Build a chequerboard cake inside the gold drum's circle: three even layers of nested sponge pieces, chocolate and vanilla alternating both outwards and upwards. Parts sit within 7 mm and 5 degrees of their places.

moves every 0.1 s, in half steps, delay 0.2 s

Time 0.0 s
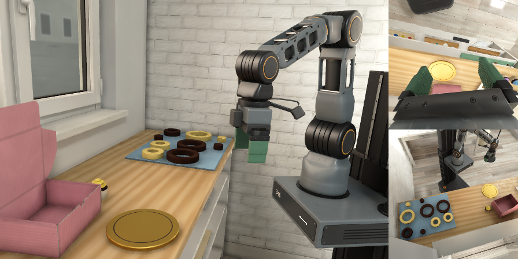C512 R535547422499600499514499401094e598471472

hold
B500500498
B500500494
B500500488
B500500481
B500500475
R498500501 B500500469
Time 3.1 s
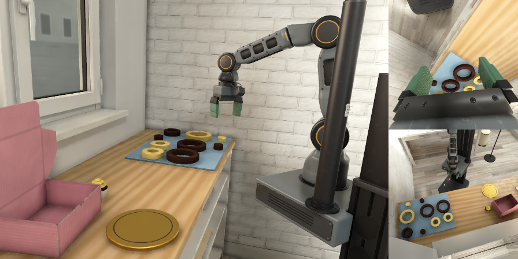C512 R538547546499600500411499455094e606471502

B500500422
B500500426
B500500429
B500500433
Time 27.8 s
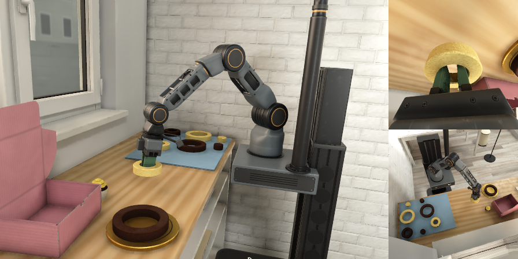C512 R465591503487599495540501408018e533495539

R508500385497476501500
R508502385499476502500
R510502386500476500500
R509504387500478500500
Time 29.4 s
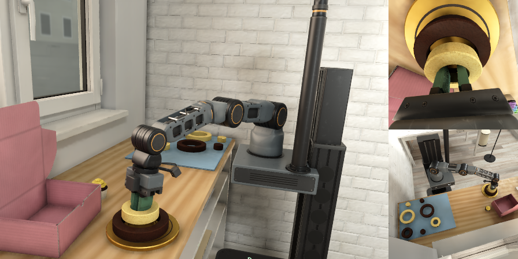C512 R469597443491599490574500433018e531539510

R502506504
R502514501
R502524501
R502534501
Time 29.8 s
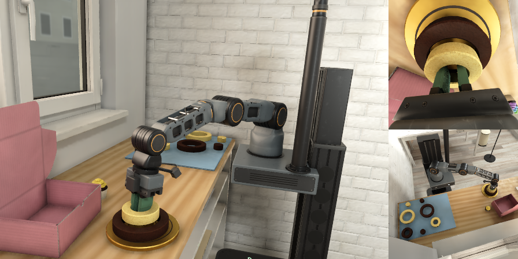C512 R469598443491599490574500433018e531538510

R500534500
R500524500
R500514500
hold
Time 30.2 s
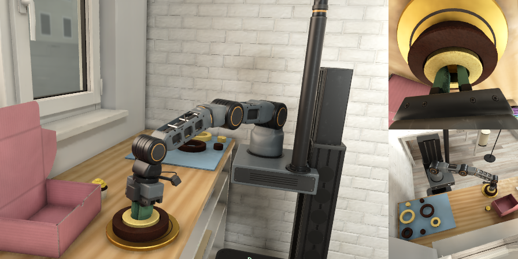C512 R469604443491599490574500433018e530540510

hold
R500500500500500500491
hold
hold
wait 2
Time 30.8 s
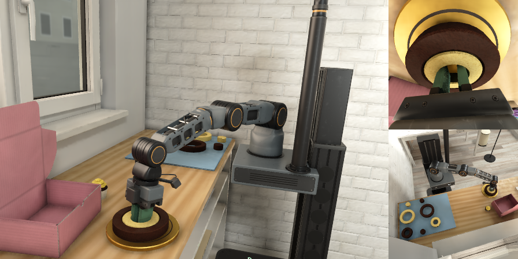C512 R469605443491599490574500433013e530542510

hold
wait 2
R500476500
R499456504
R506452523500506500500
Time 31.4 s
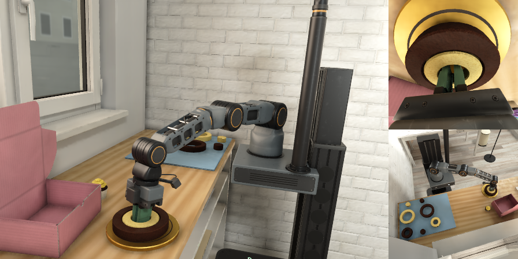C512 R469605443491599490574500433008e530541510

R510466546500512500500
R515472563502516501540
R521480587502522501540
R526486607500528500540
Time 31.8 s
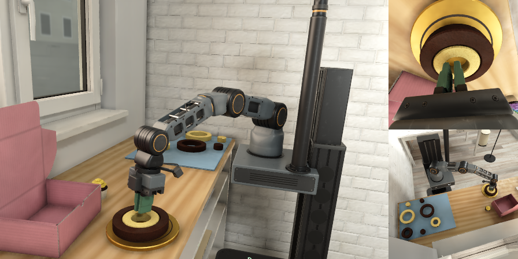C512 R471596449490599490570500429008e532522514

R530492617500530500540
R530496617502530501540
R529500614502530501540
R530498617503530499537
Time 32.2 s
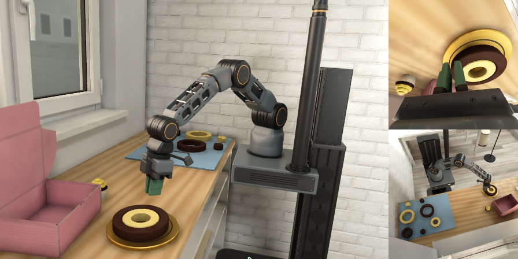C512 R476594471487599492555500416018e537501526

R530498617501530498500
R528500616500530500500
R528500616502530501500
R529500614503530499500
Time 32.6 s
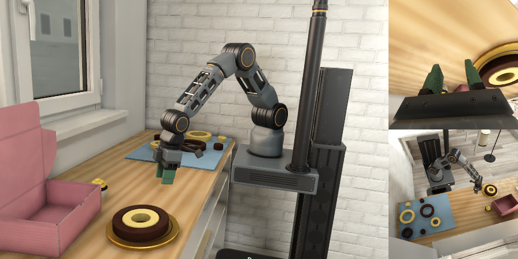C512 R481593492485599495538501407050e541491535

R529498614503530499500
R529498614500530500500
R529498614500530500500
R528500616502530501500
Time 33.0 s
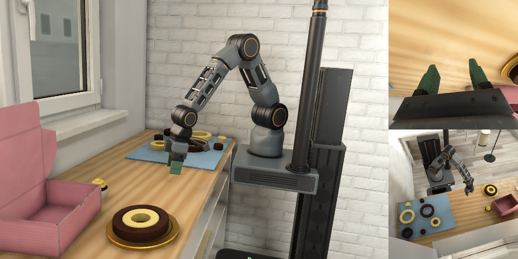C512 R488593516484599498517501401060e546483546

R528500616503528499500
R531498615503530499500
R529498614502530501500
R530498612502530501500
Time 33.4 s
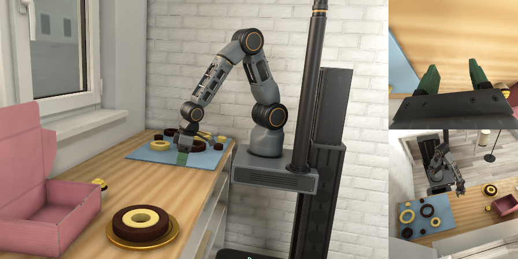C512 R495593543484599502493501400060e553477559

R532500613500530500500
R535498613500530500500
R535498613502530501500
R537498612503530499500
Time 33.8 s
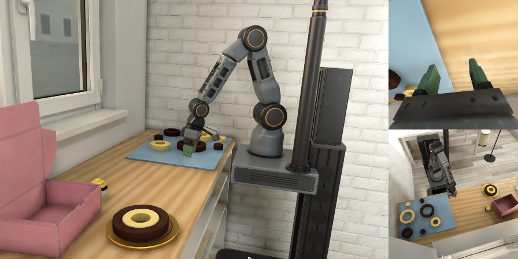C512 R502593567484598505471500404060e559474567

R540500612503530499500
R543498611502530501500
R547498609500530500500
R548498607500530500500
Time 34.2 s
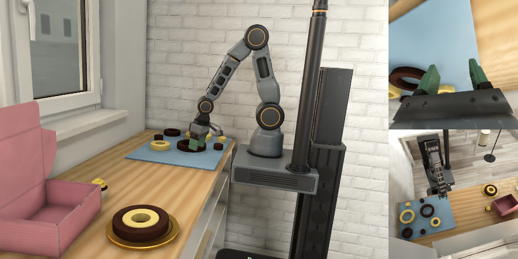C512 R511593590484598509451500413060e564473574

R550498609503530499500
R551500607503530499500
R552502608500528500500
R554504606500528500500
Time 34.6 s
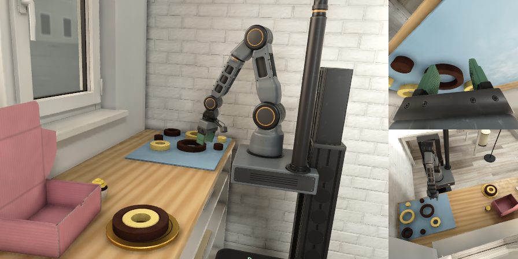C512 R521592612486598513433500426060e567473580

R553508604503530499500
R546514592503526499500
R533520568500518500500
R521522543500512500500
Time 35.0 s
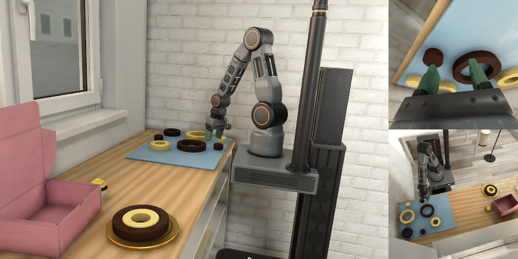C512 R533593633488598515419500441060e567475589

R510514521
R502506508
hold
hold
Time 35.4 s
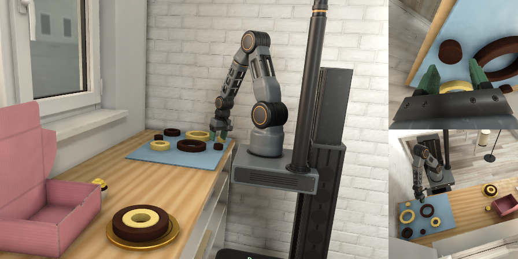C512 R537597641489598516415499447060e566477594

R500512500500500500497
R502524501500500500496
R502528501
R502522501
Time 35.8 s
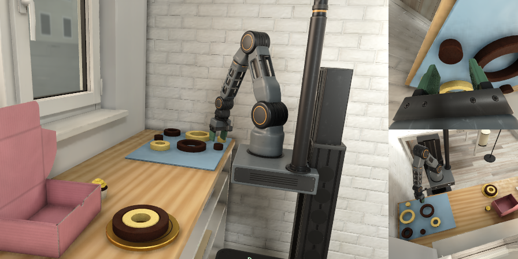C512 R537599641489598516415500447060e565478596

R500514500500500500497
R500508500
hold
hold
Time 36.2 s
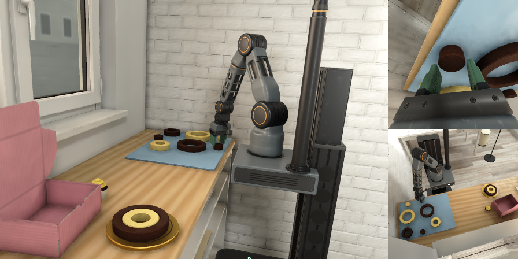C512 R537603641490598516415500447053e563480599

R500500500500500500497
R500500500500500500496
hold
hold
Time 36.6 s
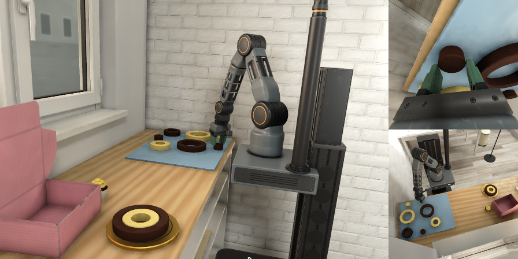C512 R537603641490598516415500447049e563480599

hold
hold
R500500500500500500497
R500500500500500500496
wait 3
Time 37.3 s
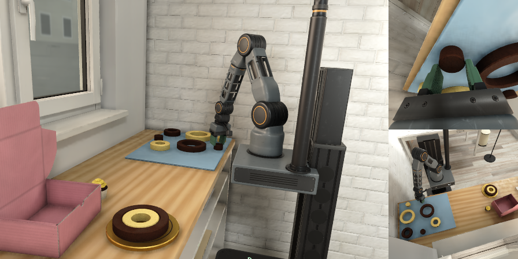C512 R537603641490598516415500447045e563480599

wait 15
R500480500
R500474500
hold
R500498500
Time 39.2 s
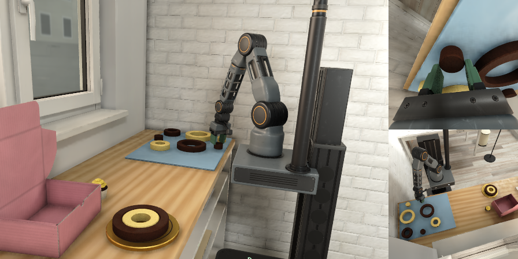C512 R537600641489598516415500447045e564479598

hold
hold
R500486500
R500474500
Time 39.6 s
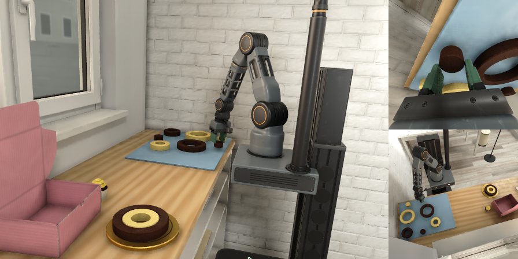C512 R537600641490598516415500447045e565478596

R501466498
R500468500
R499480502
hold
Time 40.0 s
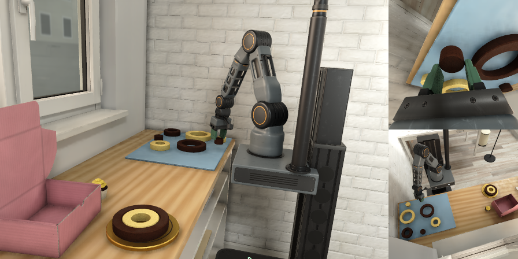C512 R537594641490598516415500447045e567476593

R500500500
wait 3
R491488484500494500500
R480476462500488500500
R464474432500482500500
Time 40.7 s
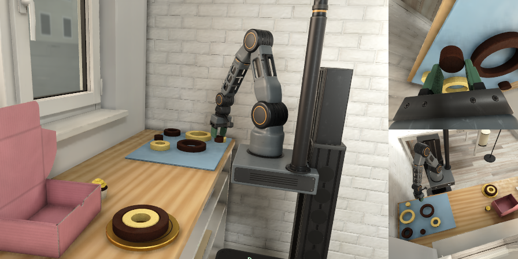C512 R537592641490598516415500447045e569475590

R453482413500476500500
R447490404500472500500
R446496401500472500500
R446498398500472500500
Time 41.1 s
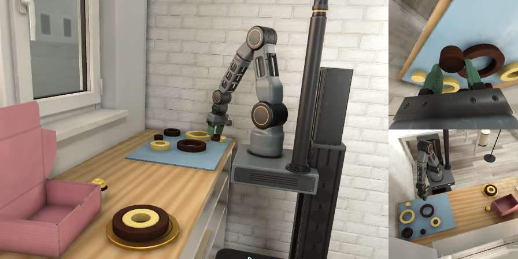C512 R529588626488598515424500435045e571472580

R446498398499470502500
R449500398497470501500
R450500396497472501500
R451500394500472500500
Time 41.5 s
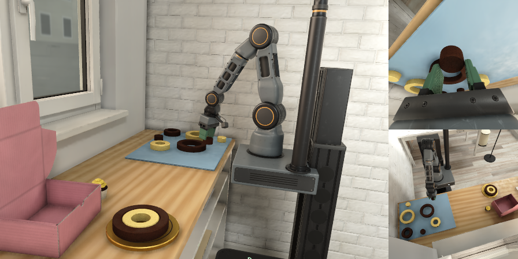C512 R518587605485598512439500421045e570472574

R455500392500470500500
R458500392497470501500
R459502393497470501500
R460502391499472502500
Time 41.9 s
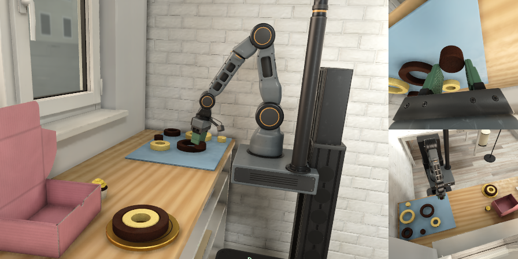C512 R508587583483598509457501410045e567472570

R463500390500472500500
R464500389498470499500
R467500388497470501500
R467502388497472501500
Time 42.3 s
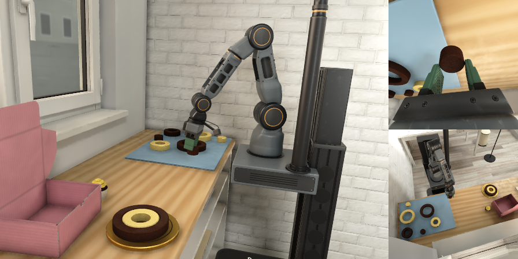C512 R500587560482598506476501403045e561474564

R470500388497472501500
R470502388500470500500
R470500388500470500500
R470502388498472499500
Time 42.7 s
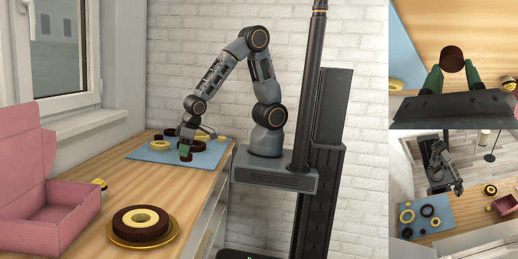C512 R493587537481598501497500400045e555477556

R468502387497472501500
R468502387497470501500
R470500388500470500500
R470500388500470500500
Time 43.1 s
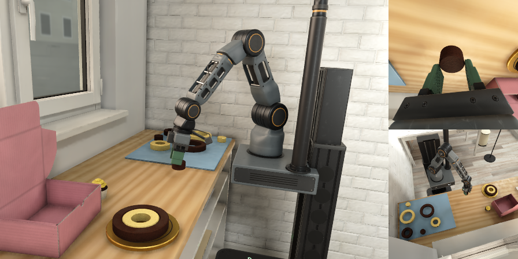C512 R486587513481598497518500402045e548482546

R471500386498472499500
R471502389497472501500
R471502389499472502500
R470502388499470502500
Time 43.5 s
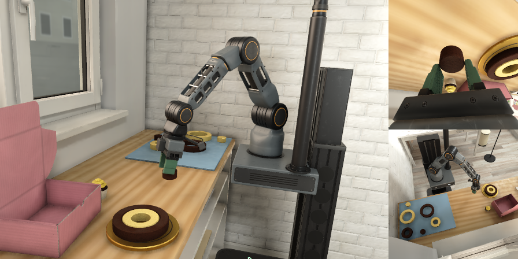C512 R480587490483598493538500407045e542490534

R470502388498470499500
R471504389498472499500
R472506392499472502500
R475510398499474502500
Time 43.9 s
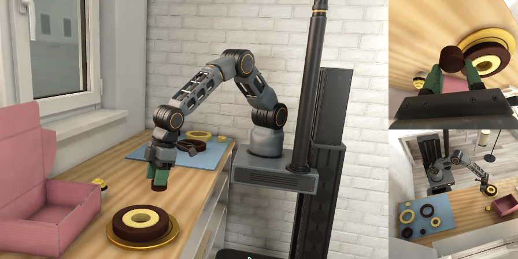C512 R474587467485598490556500417045e536504523

R475512408498476499500
R480518426498480499500
R484524448499486502500
R493518471499492502500
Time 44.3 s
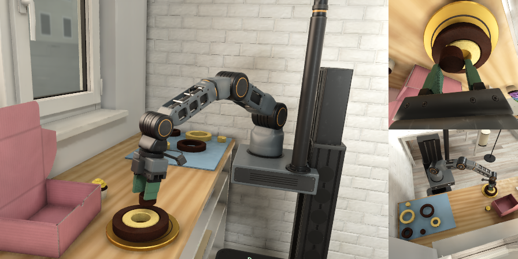C512 R469589446487598487571500429045e532527512

R495508489
hold
hold
R500500500
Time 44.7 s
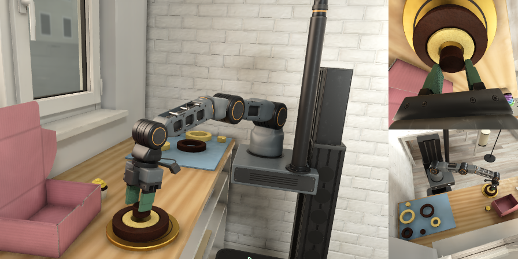C512 R468592441487598486574500433045e531536510

hold
R502502501
R501508503
R501516503
R501524503
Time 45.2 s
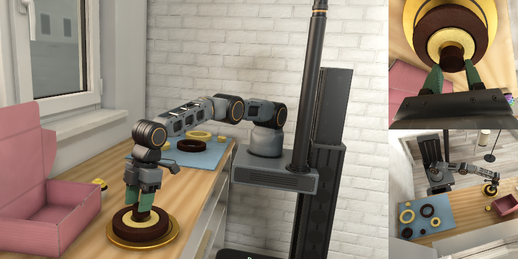C512 R468593441487598486574500433045e531535510

R502526501
R500524500
R500520500
R500514500500500500508
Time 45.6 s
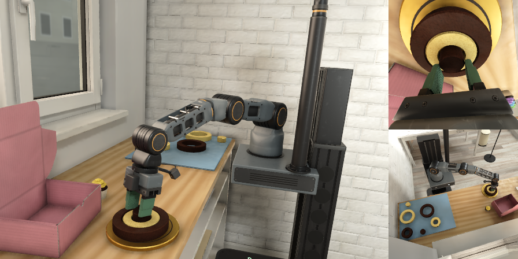C512 R468598441487598486574500433045e531537510

R500508500
R500502500
hold
hold
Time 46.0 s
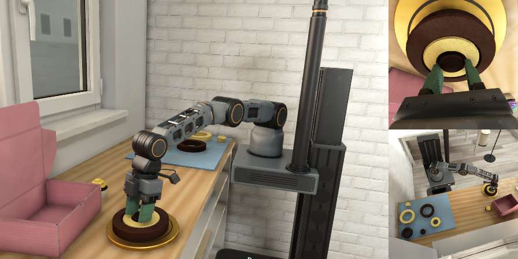C512 R468600441487598486574500433053e531538510

hold
R500484500
R499470504500502500500
R505464525500506500500
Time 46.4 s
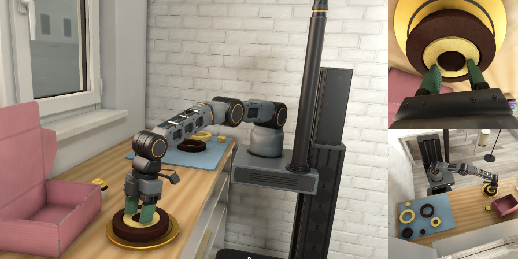C512 R468599441487598486574500433053e531538510

R510470550500510500500
R513472574500516500500
R517482596501520498500
R520490610501524498513
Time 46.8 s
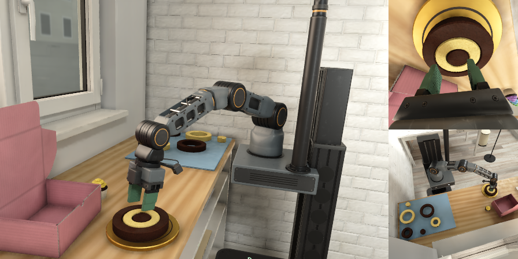C512 R469593450486598487569500428053e533519515

R522496614501524498500
R522498614501524498500
R521500616501524498500
R521500616501526498500
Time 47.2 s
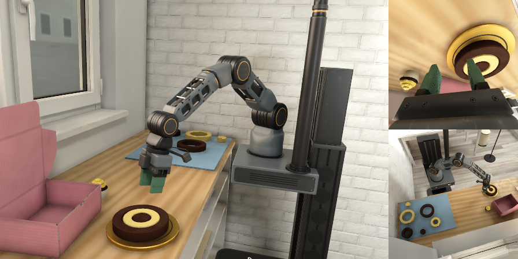C512 R473591473484598489556500417055e536500527

R521502616501526498500
R522502614501524498500
R522502614501524498500
R520500613501524498500
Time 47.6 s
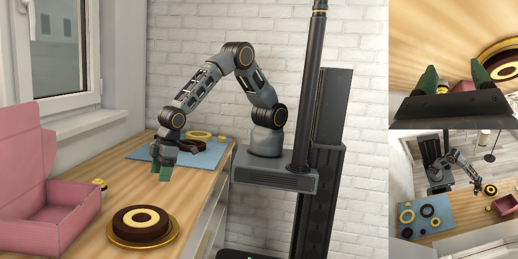C512 R478591497483598492540499408066e541489538

R520500613501526498500
R520500613501526498500
R520502613501524498500
R519502614501524498500
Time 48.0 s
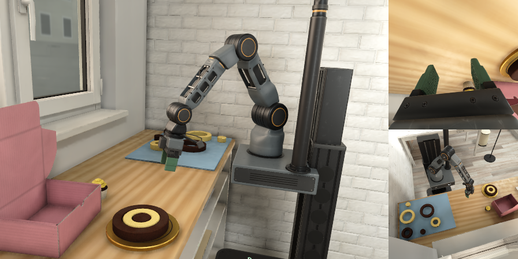C512 R482591518483598494524499403066e544484547

R519500614501524498500
R520500613501526498500
R519500612501526498500
R519500612501524498500
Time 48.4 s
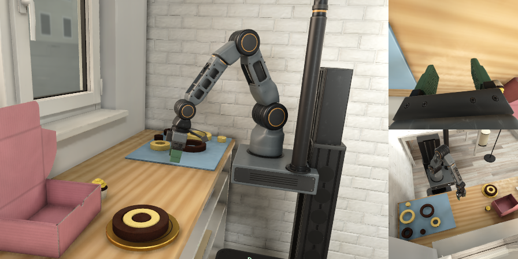C512 R487592545483598498504498400066e549479559

R517500613501524498500
R519500614501524498500
R520502613501524498500
R520502613501526498500
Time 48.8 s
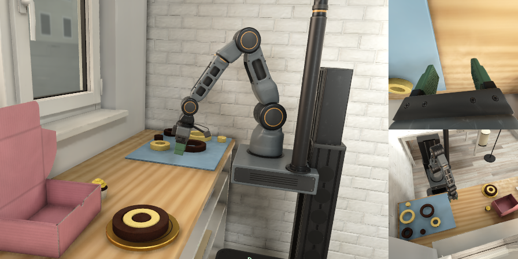C512 R491592569483599500487498401066e552477568

R517500613501526498500
R516500615501524498500
R517500613501524498500
R517502613501526498500
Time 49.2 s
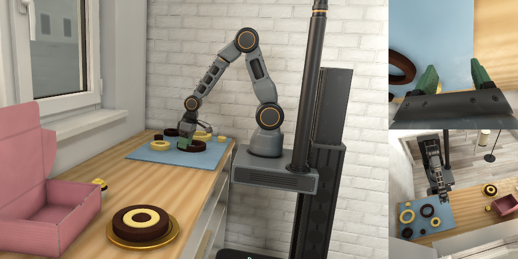C512 R496592592485599503469498405066e554476576

R517502613501526498500
R516502615500524500500
R518500616500524500500
R518500616501524498500
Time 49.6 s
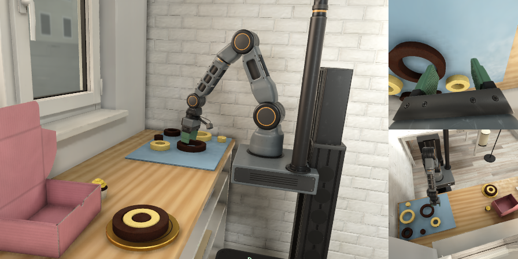C512 R501592616486599506452498412066e554478585

R516502615503524499500
R516502615501524498500
R518502616501526498500
R518502616501526498500
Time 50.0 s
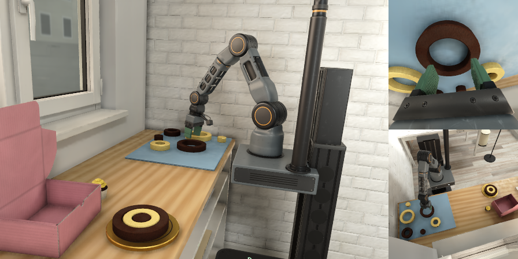C512 R505592640487599508437498422066e553482596

R519502614501524498500
R518504616501524498500
R516506615501524498500
R516508612501524498500
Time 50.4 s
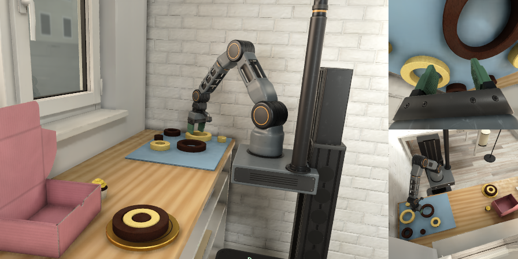C512 R510592664490599510424499435066e553488608

R516512608501524498500
R516518591500520500500
R511524563502514501500
R505520535503508499500
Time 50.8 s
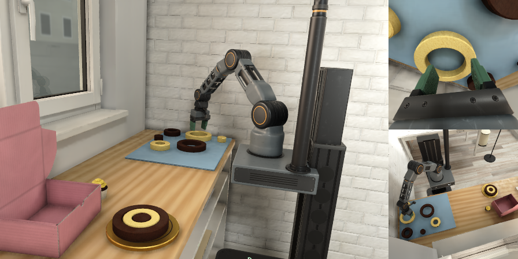C512 R514595686493599511414500448066e552499620

R501510513
hold
R498500499
hold
